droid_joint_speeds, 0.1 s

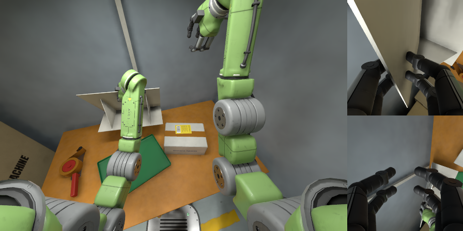R joints -8 51 79 26 66 -143 -125, 643 -85 673, 67 24 -70, -68 -17 -71, 30, tips 19 -23 147, 18 23 147, -18 23 147, -18 -23 147. L joints -7 3 71 63 3 -121 43, 631 286 416, 54 55 -63, -76 -1 -65, 0, tips 19 7 146, 18 -6 147, -18 -7 147, -18 6 146. Torso joints 752. Base. Head 0 48. Camera 114 0 817, 67 0 -74, 0 -100 0

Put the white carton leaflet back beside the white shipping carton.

[0.00, 0.00, 0.00, 0.00, 0.00, 0.00, 0.00, 0.76, 0.000, 0.000, 0.000, 0.000, 0.000, 0.000, 0.000, 0.000, 0.000, 0.000, 0.000, 0.000, -0.47, 0.09, 0.03, -0.07, 0.05, 0.00, -0.14, 1.00, 0.000, 0.000, 0.000, 0.000, 0.000, 0.000, 0.000, 0.000, 0.000, 0.000, 0.000, 0.000, 0.000, 0.000, 0.000, 0.00, 0.00, 0.00]
